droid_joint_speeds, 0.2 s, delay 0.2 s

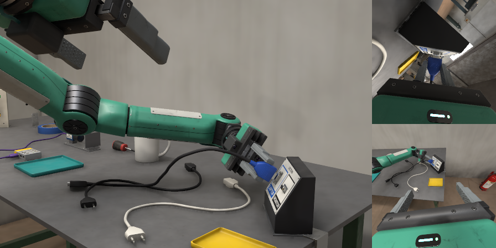R joints 42 21 -29 128 -122 82 0, 525 -12 349, 40 76 -51, 90 -43 7, 110. L joints 39 40 -20 45 123 -79 -158, 718 426 99, 41 -89 -21, 50 3 87, 33. Torso joints 678. Camera 658 -467 358, -12 98 -18, 99 12 0

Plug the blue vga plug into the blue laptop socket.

[0.00, 0.00, 0.00, -0.02, 0.00, -0.01, -0.01, 0.00, 0.14, -0.08, -0.03, -0.26, -0.05, -0.07, -0.11, 0.99, 0.000]
